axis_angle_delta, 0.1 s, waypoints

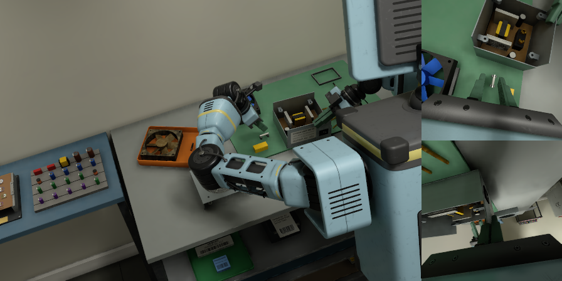R 481 68 92, 3 80 -60, -100 3 0, 2. L 573 232 66, 4 -51 -86, -100 -7 -1, 28. Base. Camera -572 575 1235, 69 -10 -71, -26 -96 -13

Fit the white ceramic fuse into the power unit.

right position: 0.0 0.0 -0.8; rotation: -0.27 0.21 0.94 0.9; gripper: 0.0
left position: -0.3 -0.2 -1.1; rotation: -0.05 0.93 0.36 0.1; gripper: 1.5
base: 0.0 0.0 0.0
